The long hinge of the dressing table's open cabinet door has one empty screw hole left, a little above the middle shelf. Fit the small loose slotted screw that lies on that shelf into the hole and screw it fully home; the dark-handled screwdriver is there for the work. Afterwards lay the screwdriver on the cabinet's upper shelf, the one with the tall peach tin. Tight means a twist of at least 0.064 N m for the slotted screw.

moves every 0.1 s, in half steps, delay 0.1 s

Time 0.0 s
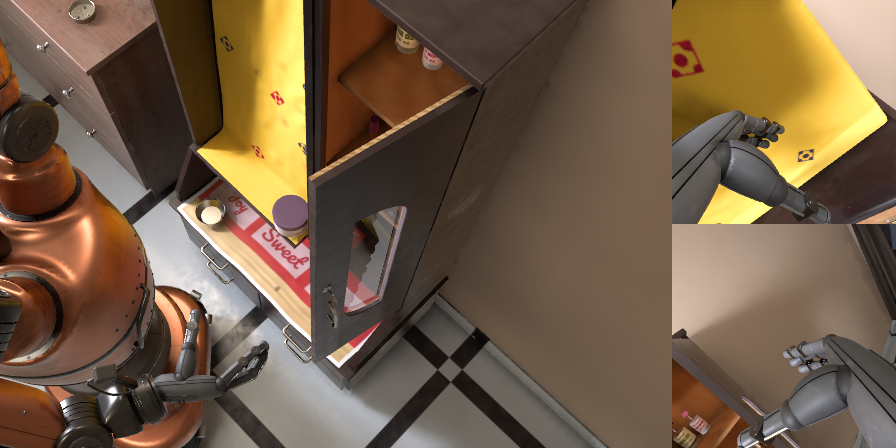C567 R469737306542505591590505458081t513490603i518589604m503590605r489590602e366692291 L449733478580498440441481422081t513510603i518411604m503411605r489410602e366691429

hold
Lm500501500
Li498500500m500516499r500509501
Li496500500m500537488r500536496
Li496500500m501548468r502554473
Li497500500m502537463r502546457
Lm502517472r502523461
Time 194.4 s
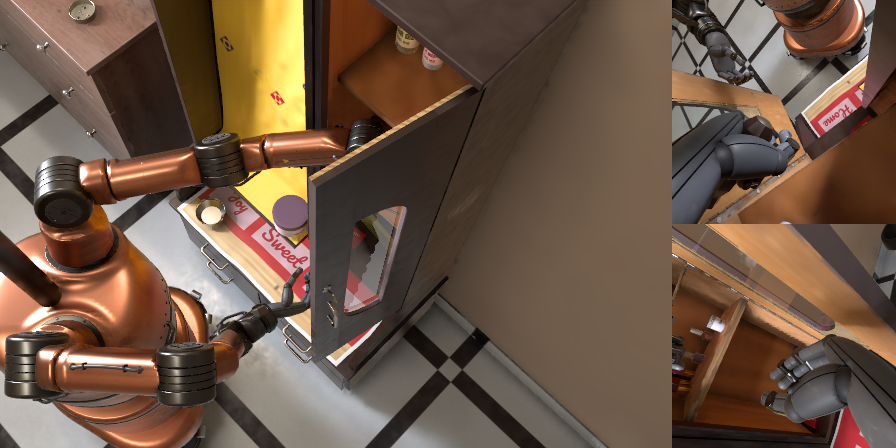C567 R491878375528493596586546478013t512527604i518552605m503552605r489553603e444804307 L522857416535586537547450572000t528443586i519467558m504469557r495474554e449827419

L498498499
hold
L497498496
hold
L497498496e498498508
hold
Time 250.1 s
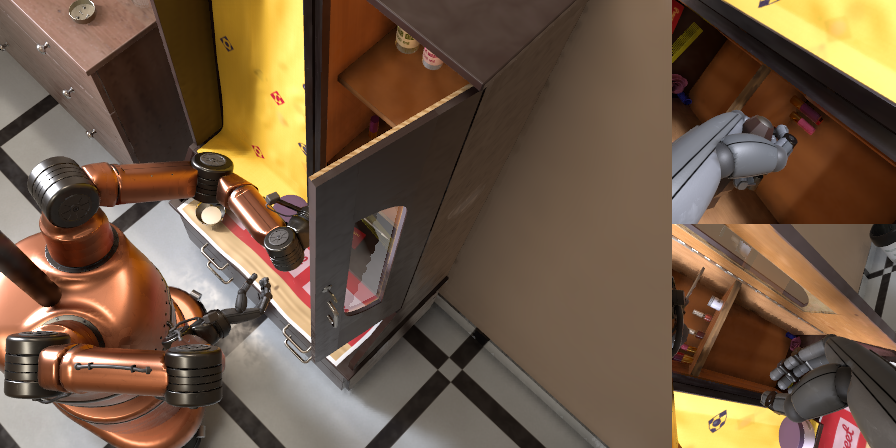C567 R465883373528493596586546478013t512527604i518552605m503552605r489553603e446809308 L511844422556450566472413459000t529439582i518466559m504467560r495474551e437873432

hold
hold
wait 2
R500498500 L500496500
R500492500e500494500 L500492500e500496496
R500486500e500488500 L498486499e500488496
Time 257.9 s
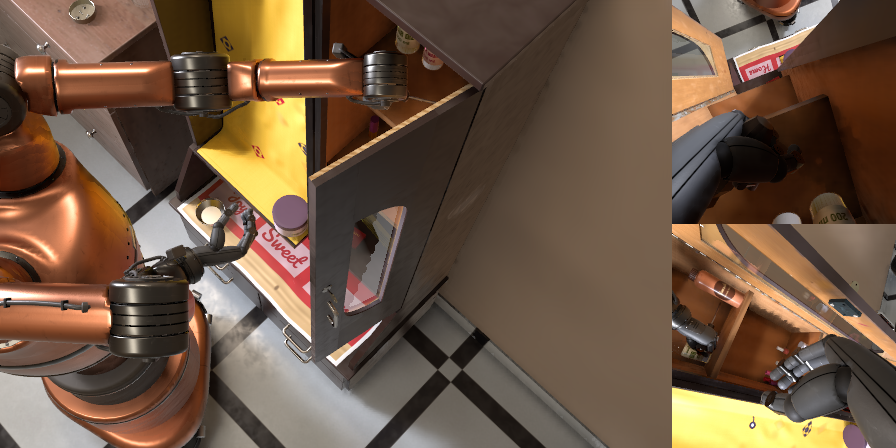C567 R464791373528493596586546478013t512527604i518552605m503552605r489553603e446717307 L525781440520542589515409540000t521460599i518468558m504468559r495474551e450752415

Lt492516504
Lt496508502
Lt499502501
Li501499492
hold
hold
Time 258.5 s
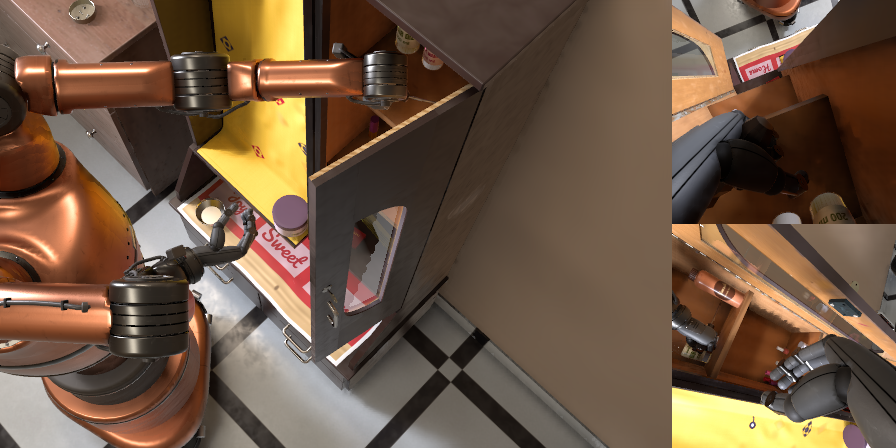C567 R464791373528493596586546478013t512527604i518552605m503552605r489553603e446717307 L525781440520542589515409540000t512477604i518469558m504468559r495474550e450752415

Li500502504m500499508r500500509
Li500501506m501498510r499499510
Li500498509m501497510r499499510
Li501496510m501496510r498497511
Li500496510m500495510r498497511
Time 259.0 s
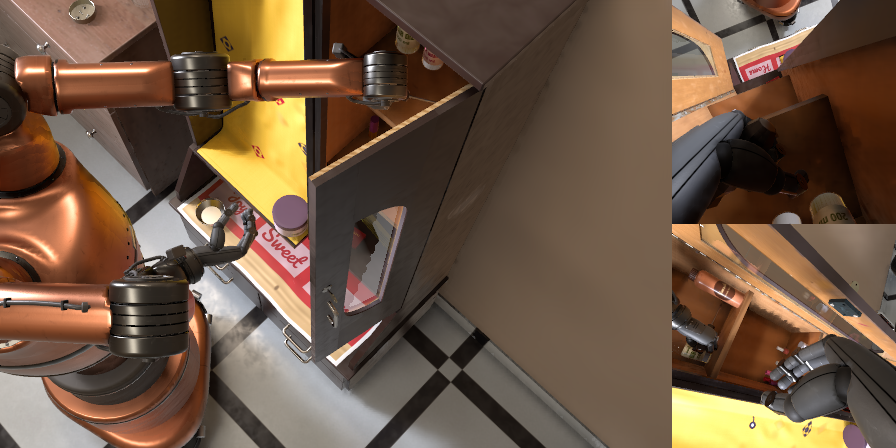C567 R464791373528493596586546478013t512527604i518552605m503552605r489553603e446717307 L525781440520542589515409540000t513477604i519470564m504467567r494474560e450752415

Li500498507m499496509r499496511
Li499502504m499497507r499494510
Lt500501500i499503502m500499505r499493510
Li499504502m500500505r498493510
Li500503503m500500505r498494508
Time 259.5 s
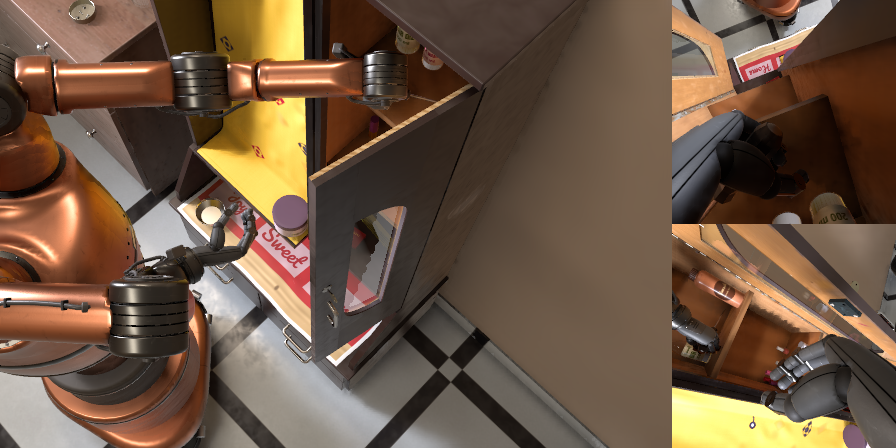C567 R464791373528493596586546478013t512527604i518552605m503552605r489553603e446717307 L525781440520542589515409540000t513477604i518469575m504462581r492466578e450752415

Li500501504m500500505r500498505
Li500500504m500499505r501504502
Li500499505m500499505r502507500
Li500499505m500499505r501507500
Li499499505m500499505r500507499
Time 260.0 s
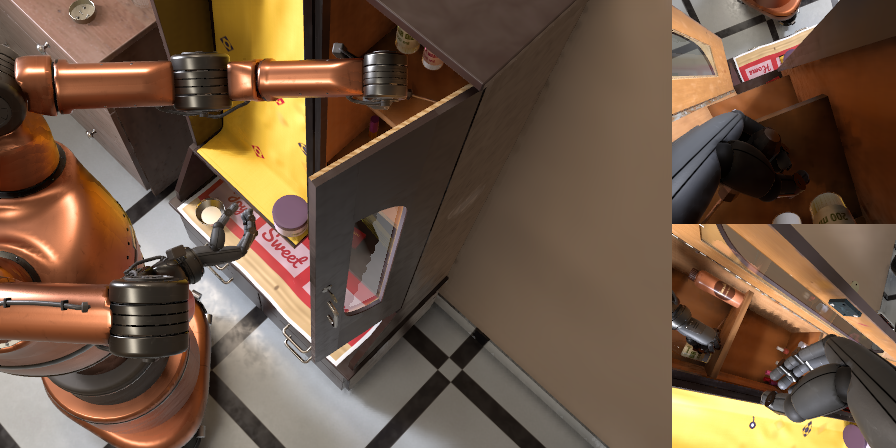C567 R464791373528493596586546478013t512527604i518552605m503552605r489553603e446717307 L525781440520542589515409540000t513477604i518470581m504461589r492467585e450752415

Lt500501500i499499504m500498504r500506500
Li499499504m500498504r500503502
Li500499504m500498504r500497505
Li500498504m500498504r498489509
Li500498504m500498504r497488509
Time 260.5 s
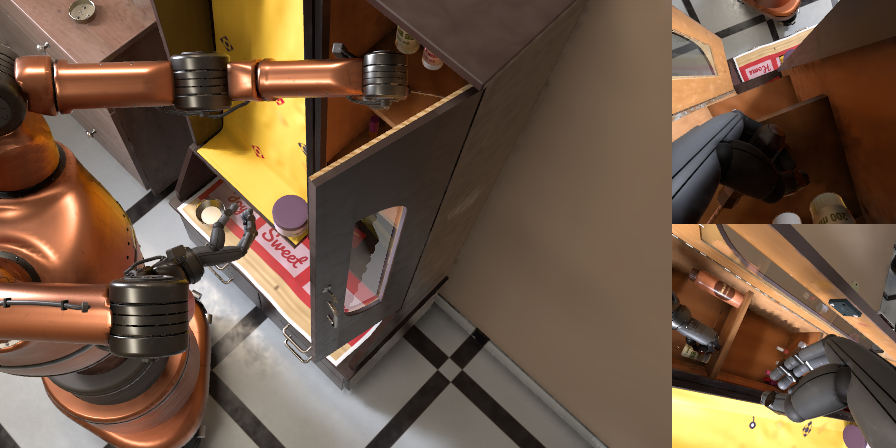C567 R464791373528493596586546478013t512527604i518552605m503552605r489553603e446717307 L525781440520542589515409540002t513478604i517468588m504458596r492471588e450752415

Li500498504m500497504r496488508
Li500498504m500497504r496489507
Li500498504m500497504r498493505
Li500498504m500497504r502500503
Li499498504r504507500
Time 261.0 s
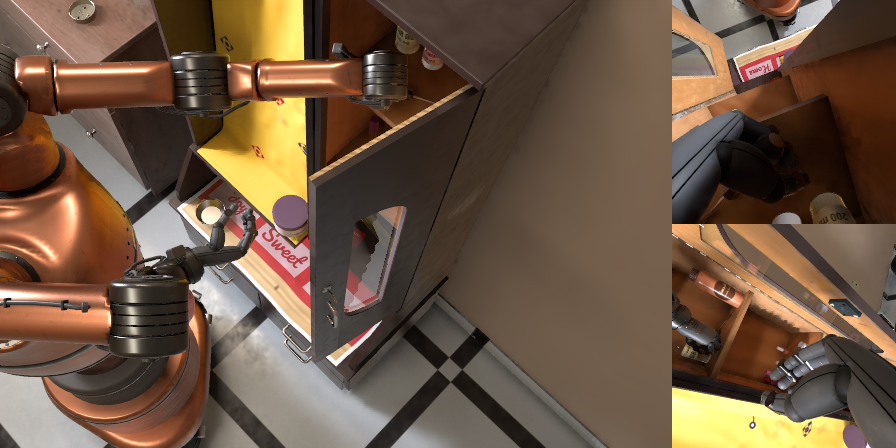C567 R464791373528493596586546478013t512527604i518552605m503552605r489553603e446717307 L525781440520542589515409540006t513478604i517465594m504454602r487454600e450752415

Li499497503r502504501
Li498496503r500503501
Li500496503r499501502
Li500496503r498501502
Li501497503r498499502
